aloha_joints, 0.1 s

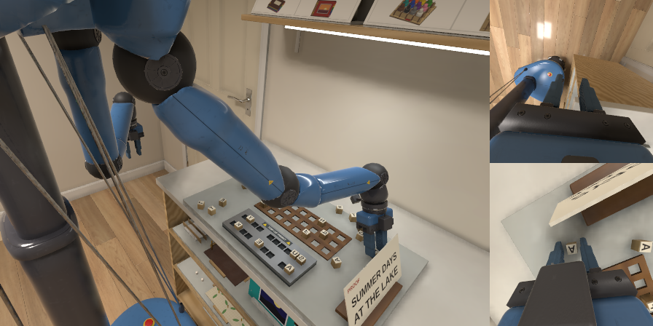R joints 16 35 53 -22 -88 91, 589 -449 883, -10 -36 -93, -96 28 0, 34. L joints 55 -7 121 0 -113 -145, 249 459 919, 0 0 -100, 100 0 0, 34. Torso joints 752. Base. Camera -104 -613 1502, 59 63 -51, 75 -66 4
[0.967, -0.128, 2.105, 0.005, -1.979, -2.533, 0.36, 0.282, 0.605, 0.934, -0.379, -1.538, 1.585, 0.36, 0.752, 0.000, 0.000, 0.000]

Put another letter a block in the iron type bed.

[0.967, -0.128, 2.105, 0.005, -1.979, -2.533, 0.36, 0.281, 0.605, 0.934, -0.379, -1.538, 1.585, 0.00, 0.752, 0.000, 0.000, 0.000]
